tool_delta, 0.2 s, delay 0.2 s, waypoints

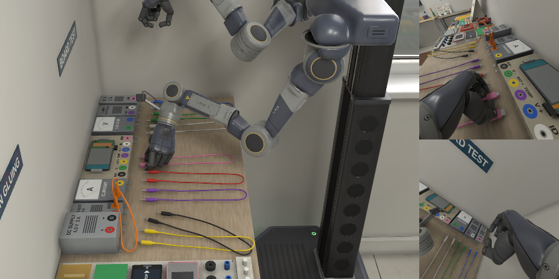R -161 659 1632, 0 100 0, -100 0 -3, 6, tips 17 32 106, 18 62 108, 6 43 74, -10 40 66, -21 39 60. L -186 996 1368, -43 90 -5, -11 0 99, 11, tips 18 -29 106, 17 -66 108, 6 -43 74, -10 -40 66, -21 -39 60. Base. Camera 999, 0 55 84, 100 -1 0

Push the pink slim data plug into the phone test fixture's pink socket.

R501501500500500500501t500499500i499500500m500500501r500501500l501500500 L506498505498499499501t500500500i500501501m500500500r500500500l500500500 B500500500
